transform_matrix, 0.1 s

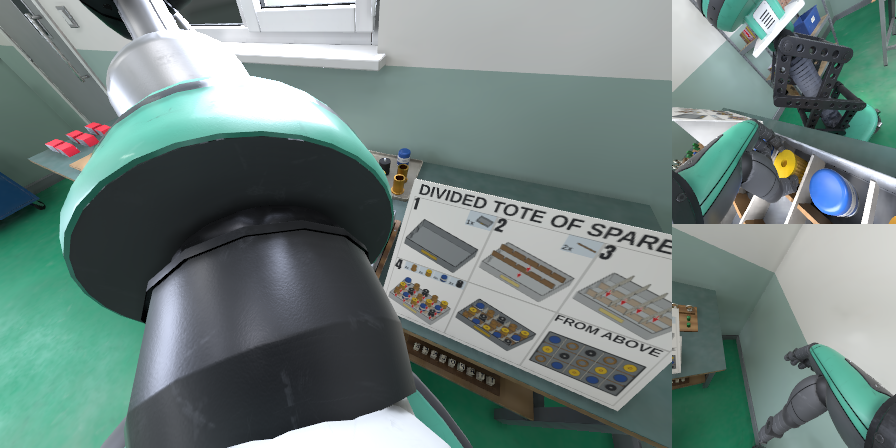R 418 -310 527, 0 0 -100, 100 0 0, 96, tips 15 -12 123, 21 106 124, 4 106 125, -13 107 122, -28 104 102. L 74 435 60, 1 -10 -100, -13 99 -10, 21, tips 15 -22 124, 15 -70 125, 7 -45 62, -10 -43 56, -22 -42 51. Base. Head 71 48. Camera 62 74 532, 15 63 -76, 94 -33 -8
right matrix: -0.002 1.000 0.005 0.418 1.000 0.002 -0.004 -0.310 -0.004 0.005 -1.000 0.527; gripper: 0.096; thumb: 0.015 -0.012 0.123; index: 0.021 0.106 0.124; middle: 0.004 0.106 0.125; ring: -0.013 0.107 0.122; little: -0.028 0.104 0.102
left matrix: -0.992 -0.126 0.013 0.074 -0.127 0.987 -0.098 0.435 0.000 -0.099 -0.995 0.060; gripper: 0.021; thumb: 0.015 -0.022 0.124; index: 0.015 -0.070 0.125; middle: 0.007 -0.045 0.062; ring: -0.010 -0.043 0.056; little: -0.022 -0.042 0.051
base: 0.000 0.000 0.000
head: 1.234 0.844

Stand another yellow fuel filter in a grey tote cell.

right matrix: -0.002 1.000 0.004 0.418 1.000 0.002 -0.003 -0.310 -0.004 0.004 -1.000 0.527
left matrix: -0.992 -0.126 0.013 0.074 -0.127 0.987 -0.098 0.435 0.000 -0.099 -0.995 0.061; gripper: 0.006; thumb: 0.015 -0.025 0.124; index: 0.015 -0.067 0.125
